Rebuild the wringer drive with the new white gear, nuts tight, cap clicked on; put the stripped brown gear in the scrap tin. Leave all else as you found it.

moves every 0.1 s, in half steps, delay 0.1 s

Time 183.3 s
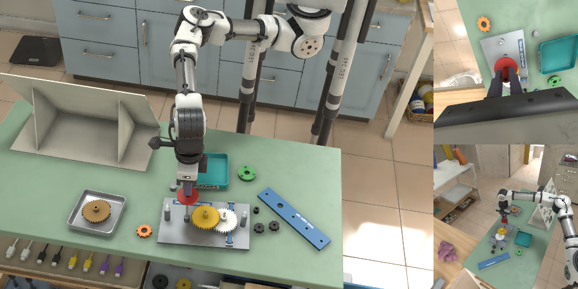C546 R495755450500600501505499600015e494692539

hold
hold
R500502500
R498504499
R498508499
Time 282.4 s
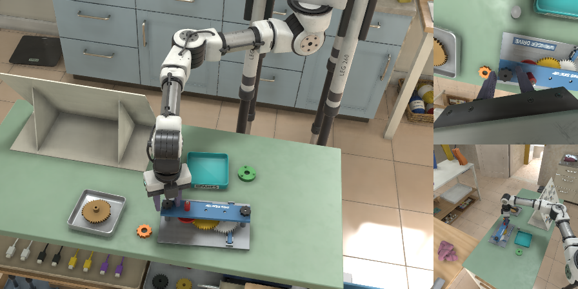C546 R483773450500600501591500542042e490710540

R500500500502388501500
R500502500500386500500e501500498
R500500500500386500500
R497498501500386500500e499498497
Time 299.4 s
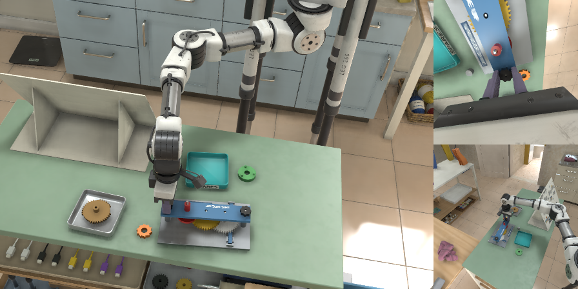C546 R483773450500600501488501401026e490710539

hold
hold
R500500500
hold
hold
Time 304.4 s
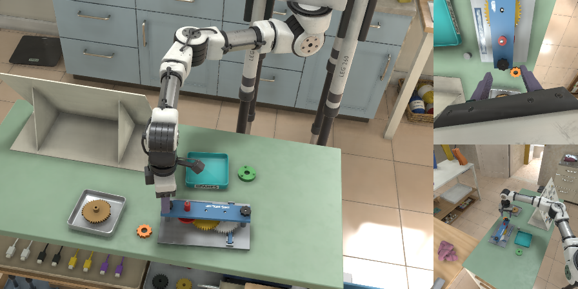C546 R480765448501600501526501403060e491706537

R485504489500400500500e504506484
R484504491500400500500e504508489
R484502491500402500500e504506484
R486504492500402500500e504504484
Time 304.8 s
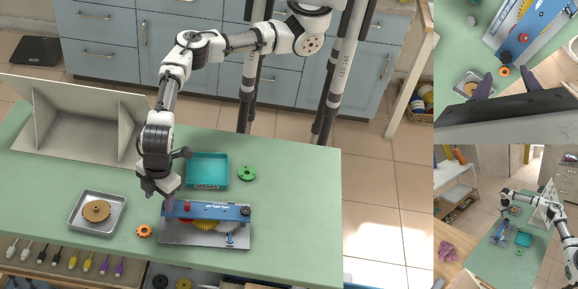C546 R477766446501600501581500442060e492708535

R487504490500400500500e505502482
R484504491500400500500e505504482
R484502491500400500500e505504482
R484504491500402500500e506504485
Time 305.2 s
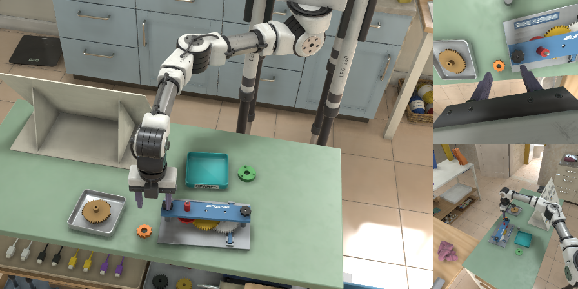C546 R474767444501600501600499506060e494708532

R487506490500402500500e507504488
R485508489500402500500e508508486
R484512491500400500500e507510483
R484520491500402500500e508510486
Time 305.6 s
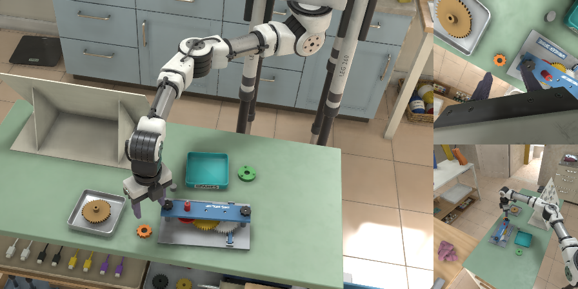C546 R471768442501600501574499568060e495710529

R486538492500404500500e507520488
R487552490500410500500e508524486
R491564492500432500500
R491562495499456502500
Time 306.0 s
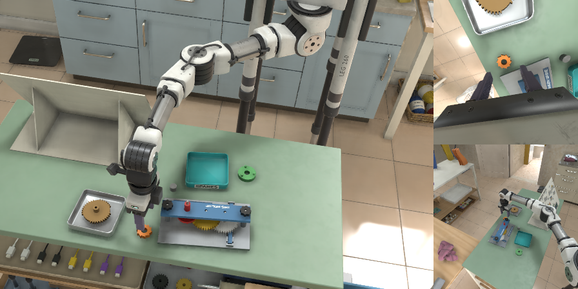C546 R468776440501600501518499598060e497713526

R496544500499480502500
R498522499
R500508500500500500500
hold
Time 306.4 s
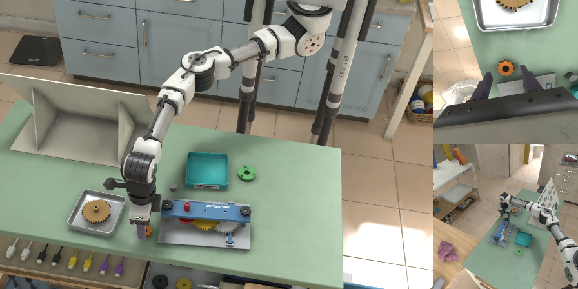C546 R468784440500600501505499600060e497718525

hold
hold
R497518501
R497534501
R497536501500502500500
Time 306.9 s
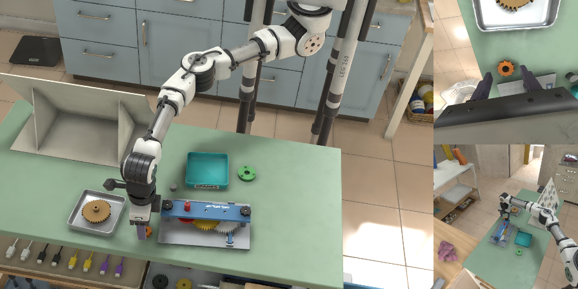C546 R468785440500600501505499600060e497719524

R500518500
hold
R500500500
hold
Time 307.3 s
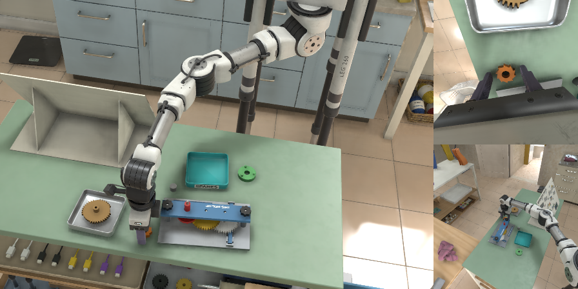C546 R468790440500600501506499600060e498721524

R500502500500500500460
R500500500500500500460
R500500500500500500460
hold
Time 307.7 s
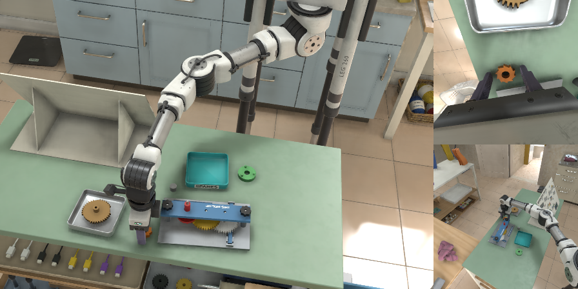C546 R467790440500600501506499600059e498721524

R500500500500500500460
R500500500500500500461
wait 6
R500492500
R500480500
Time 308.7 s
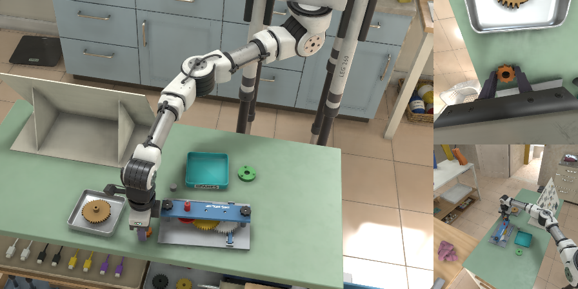C546 R467790440501600501506499600038e498721524

R505454503
R513430505e489460515
R526408508e484448523
R537402512e486446529
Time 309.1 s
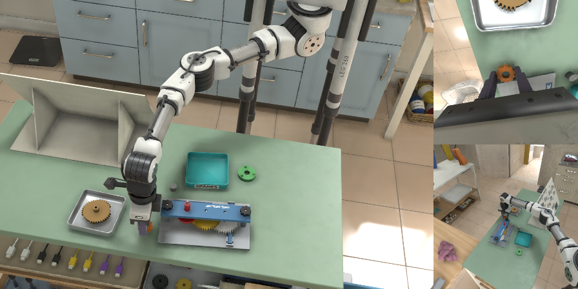C546 R468782441500600501506499600038e497717526

R561420518e483458538
R580440525e482470545
R593456530e482478543
R593462530e486480536
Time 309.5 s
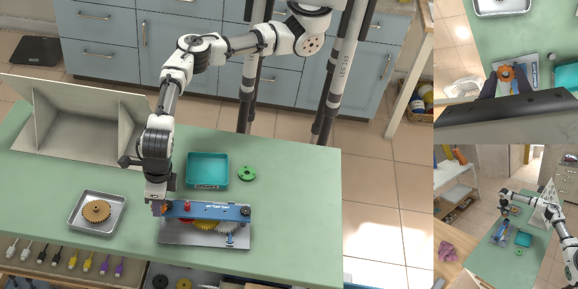C546 R479765444500600501506499600038e493708533

R576488525501498498500e491494525
R550510517e494504515
R524520507
R508516502
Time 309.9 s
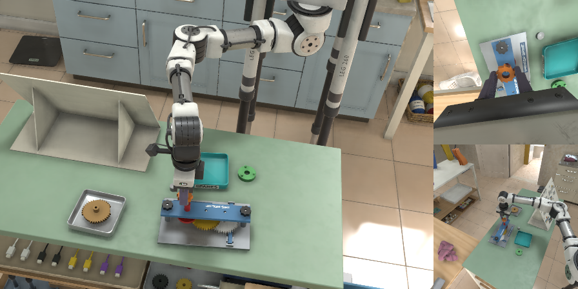C546 R494761449500600501505499600038e491706539

R503508499
hold
R500502500
hold
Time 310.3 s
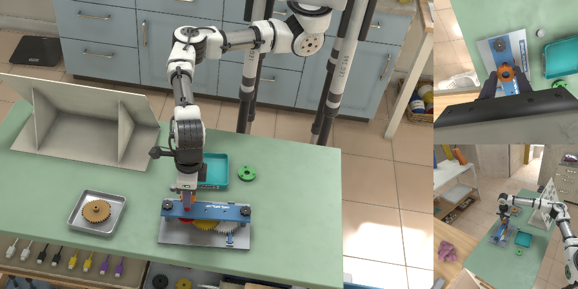C546 R495764450500600501505499600038e491707539

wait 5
R501502498
R501504498
R501508498
R499510497
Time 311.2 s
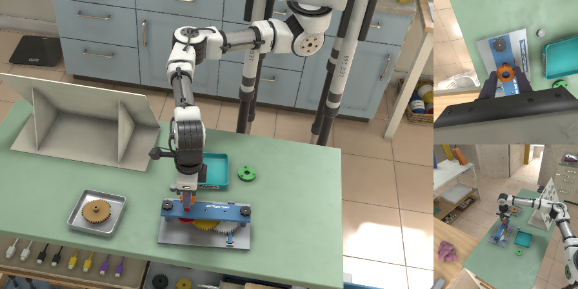C546 R495764449500600501505499600038e491708539

R499510497
R500510500
R500510500
R499512502
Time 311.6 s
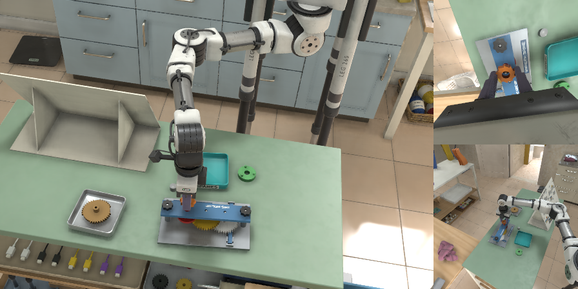C546 R496766449501600501505499600038e491709539

R500510500
R500510500
R500508500
hold
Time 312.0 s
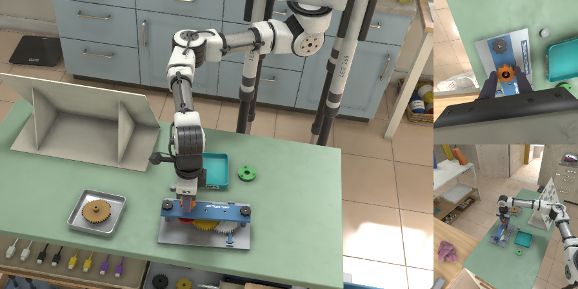C546 R495768449500600501505499600038e490710539

hold
hold
R500516500
R500530500
R500530500
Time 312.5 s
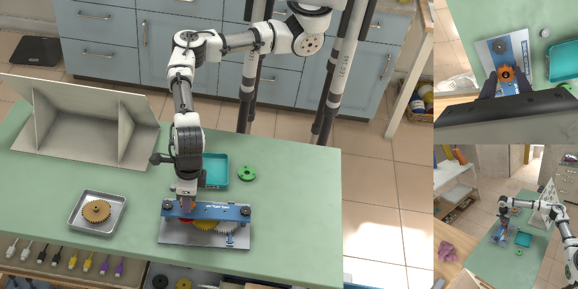C546 R495769449500600501505499600038e490711539

R498516499500500500516
R500506500e501496498
hold
hold
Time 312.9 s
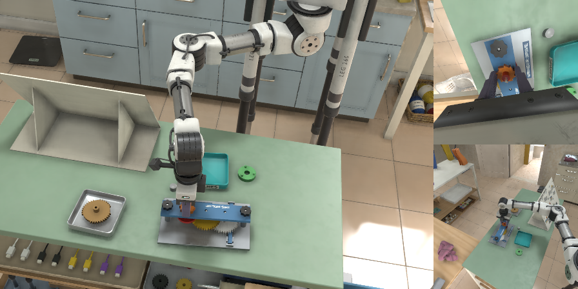C546 R495773449501600501505499600038e490713539

hold
hold
hold
hold
hold
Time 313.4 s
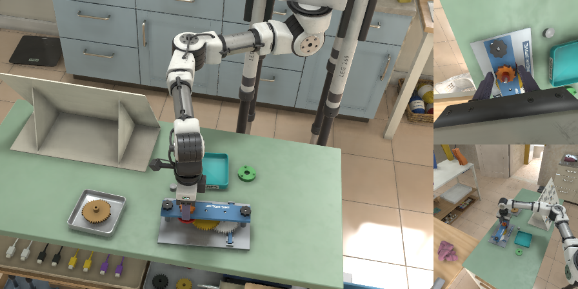C546 R495774449501600501505499600054e490712539

R500484500
R502468504500500500518
R519458520500492500500
R538462538500482500500
R557482558500470500500e486486549
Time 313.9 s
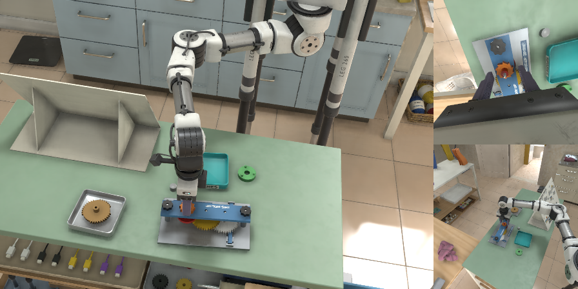C546 R497769451501600501504499600054e490710540

R566504570502464501500e485496554
R571520577502462501500e486506557
R573524578501462498500e488508558
R575526579501462498500
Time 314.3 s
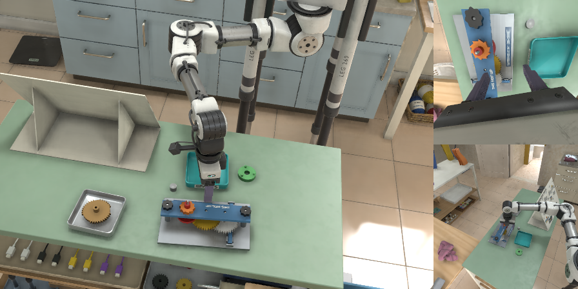C546 R509767464499600501481499598072e487709551

R576524577501462498500
R574524576503462499500
R574524576503462499500
R574526576503462499500e495510536
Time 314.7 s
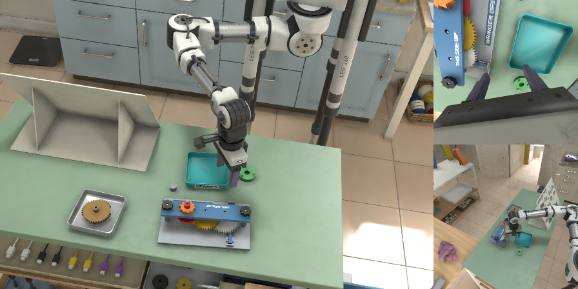C546 R524772479500600500456500590072e485711561

R570526572501464498500e497510530
R550534554501472498500e498510520
R531540534501484498500
R513532514
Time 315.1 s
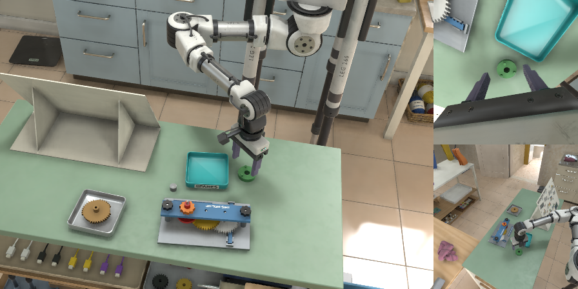C546 R537777493500600500436500577072e485714567

R504518505
R500508500
hold
R500502500500498500500
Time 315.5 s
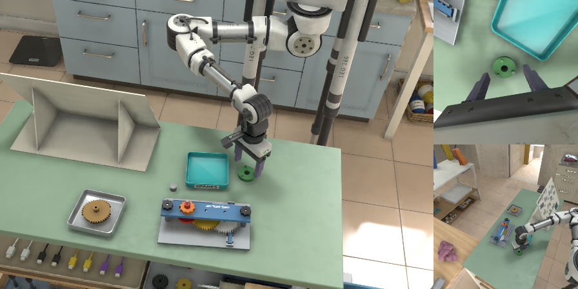C546 R538782495500600501434500575072e485716567

hold
R500500500
hold
hold
R501514498
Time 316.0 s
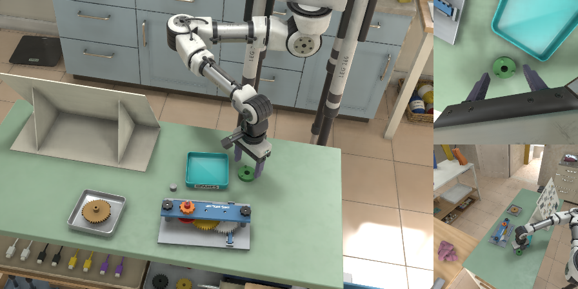C546 R538782495500600501433500574072e485716567

R503526499
R503536499
R501534498
R500526500
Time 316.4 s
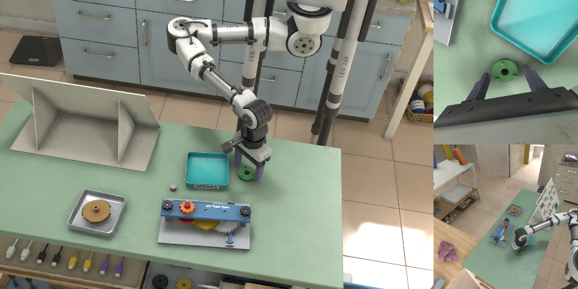C546 R539787495500600501433500574072e485718567

R500514500
hold
hold
R500506500502502501460
R500504500502502501460
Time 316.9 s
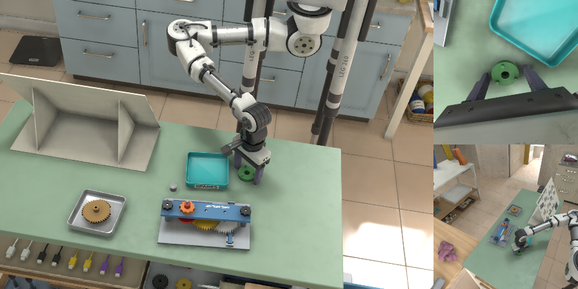C546 R539789495501600500433500574072e485720567

R497504501502500501460
hold
hold
R498504503502500501460
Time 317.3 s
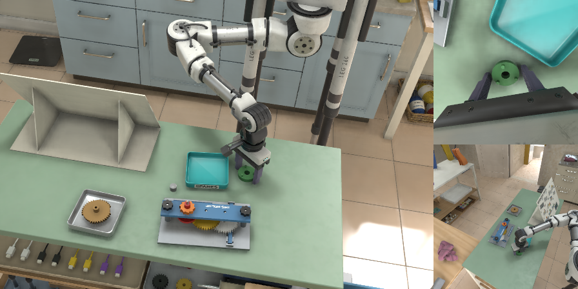C546 R539789495501600500433501574057e485720567

R499504502502500501490
R500504500502500501490
R500504500502500501490
hold
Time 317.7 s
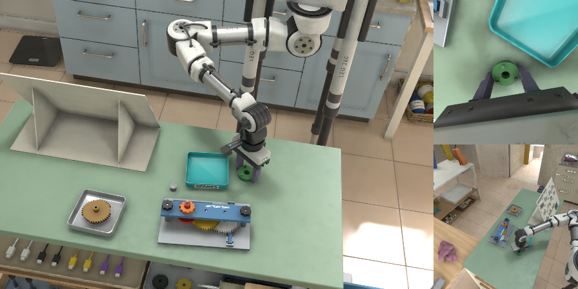C546 R539789495501600500433500574053e485720567

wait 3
R500498500
R498490499502502501500
R487468486502508501500
R471448470500516500500
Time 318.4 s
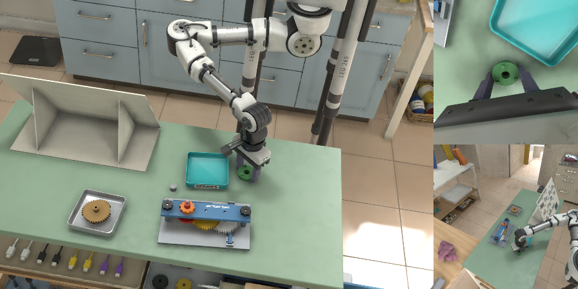C546 R539788495500600501434500575053e485720567

R451442449500524500500
R436450434500532500500e500474475
R428454425499538502500e501474466
R427456422499538502500
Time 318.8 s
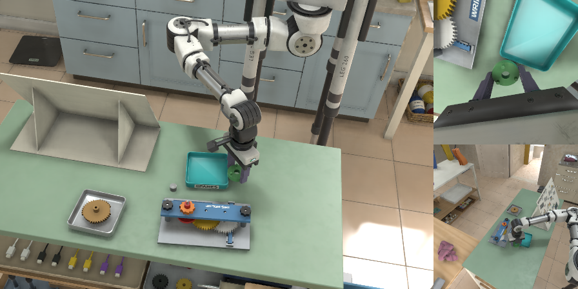C546 R528777484501600502449499586053e485715563

R427456422499538502500
R426456424497538501500e508474454
R426456424497538501500
R428456425497538501500
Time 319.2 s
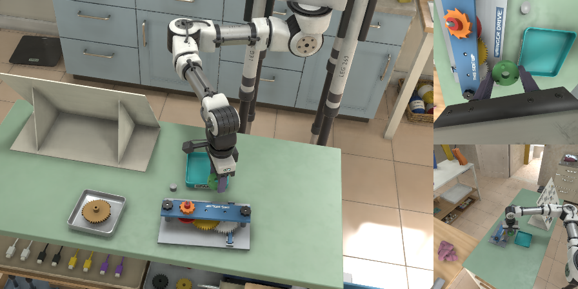C546 R514769468501600501473499596053e486711555

R428456425499538502500
R431462426499536502500e517478441
R446484442499528502500e515488453
R462508462499520502500e511498465
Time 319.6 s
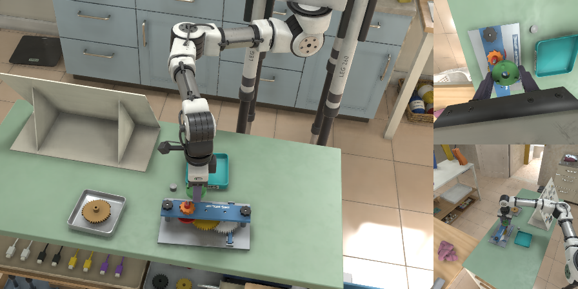C546 R500761453501600501499499600053e489707543

R479520481
R492514493
R500508500
R502504501
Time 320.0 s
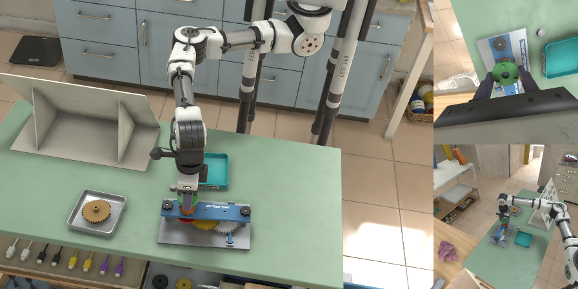C546 R496764449500600501505499600053e491707539

hold
hold
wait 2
R498504499
R498506499
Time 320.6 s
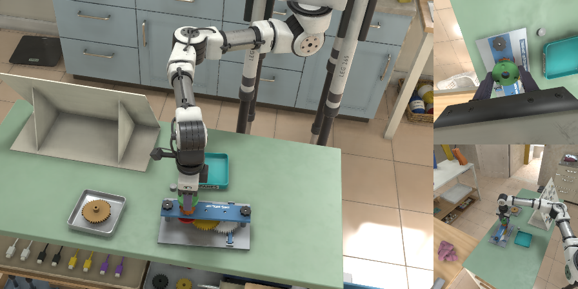C546 R496764449500600501505499600053e491707539

R500510500
R500510500
R500510500
R500510500
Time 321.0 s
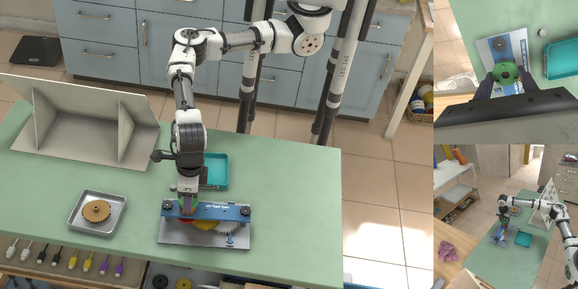C546 R496766449500600501505499600053e491708539

R500510500
R500510500
R500510500
R500510500
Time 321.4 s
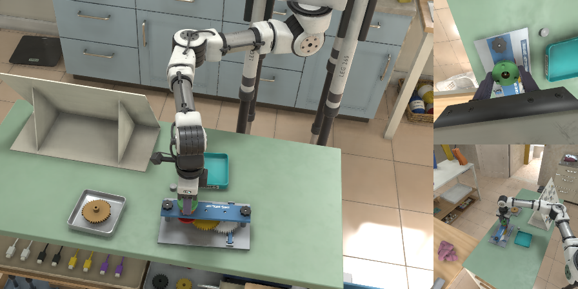C546 R496768449500600501505499600053e491710539

hold
hold
R500500500
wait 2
R500506500
R500512500
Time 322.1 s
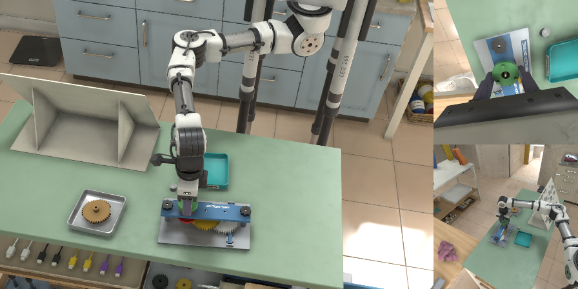C546 R496769449500600501505499600053e491710539

R500514500
R500510500500500500515
hold
hold
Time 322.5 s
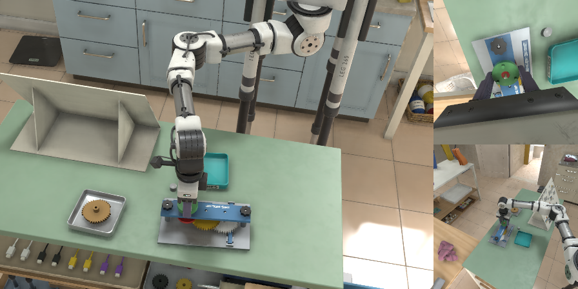C546 R496771449500600501505499600053e490712539

hold
hold
hold
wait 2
R500472500
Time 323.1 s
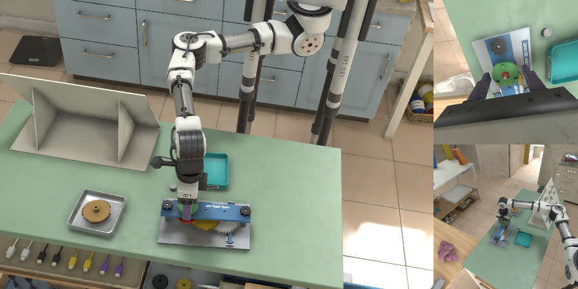C546 R496772449500600501505499600068e490712539

R497448505500496500472
R488446533500476500500e491468532
R476468567501450498500e481482565
R465496595501430498500e476496595
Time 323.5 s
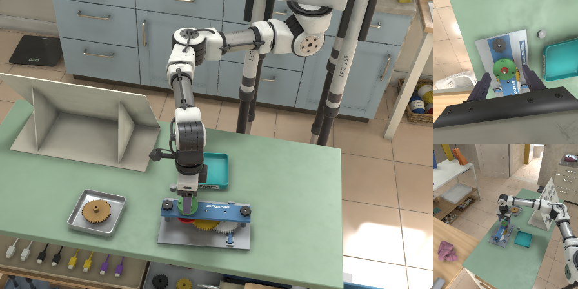C546 R495764451500600501499499600063e490708541

R462524603501422498500e478514603
R464558597502428501500
R471578580502438501500
R480582555503458499500
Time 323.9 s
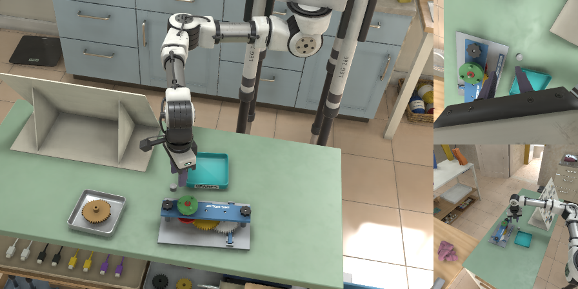C546 R488768470500600500451500587040e485710560

R487570532501474498500
R492546514e500520512
R497524505500496500500e500502504
Re500496500
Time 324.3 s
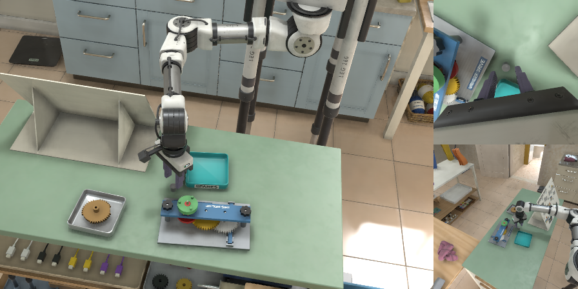C546 R485781478501600501434500575040e485718568

R500504500
hold
hold
hold
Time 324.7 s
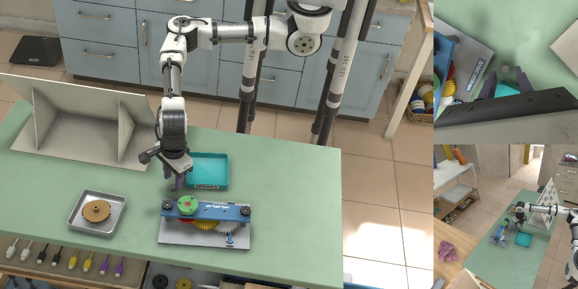C546 R485783478500600501433500575040e485717568

R500518500
R498534499
R498534499
R498516499
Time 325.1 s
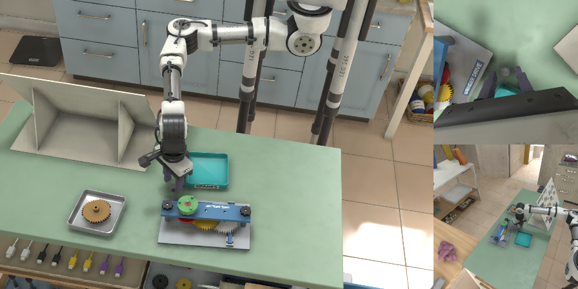C546 R485787478501600501434500575040e485719568

R500504500
hold
R500500500500500500460
hold
R500500500
hold
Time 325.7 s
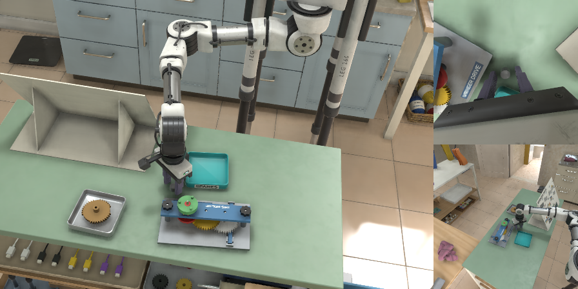C546 R485788478500600501433500575040e485721567

hold
hold
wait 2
R500494500
R501484498500502500500
